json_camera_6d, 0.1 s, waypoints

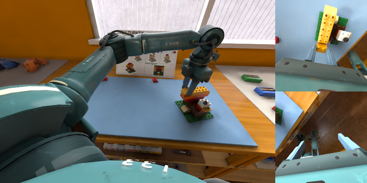R 454 100 62, 0 75 66, 79 40 -46, 110. L 218 -10 456, 0 75 66, 20 64 -74, 30. Base. Head 38 41. Camera 416, 0 -75 -66
{"right": {"position": [0.454, 0.100, 0.062], "rotation": [0.613, -0.521, 0.594, 0.790, 0.404, -0.461], "gripper": 0.110}, "left": {"position": [0.218, -0.010, 0.456], "rotation": [0.980, -0.132, 0.151, 0.201, 0.645, -0.738], "gripper": 0.030}, "base": [0.000, 0.000, 0.000], "head": [0.660, 0.719]}

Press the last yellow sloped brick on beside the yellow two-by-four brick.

{"right": {"position": [0.454, 0.100, 0.061], "rotation": [0.613, -0.521, 0.594, 0.790, 0.404, -0.461], "gripper": 0.110}, "left": {"position": [0.217, -0.010, 0.456], "rotation": [0.980, -0.132, 0.150, 0.200, 0.645, -0.738], "gripper": 0.001}, "base": [0.000, -0.001, 0.000], "head": [0.645, 0.719]}
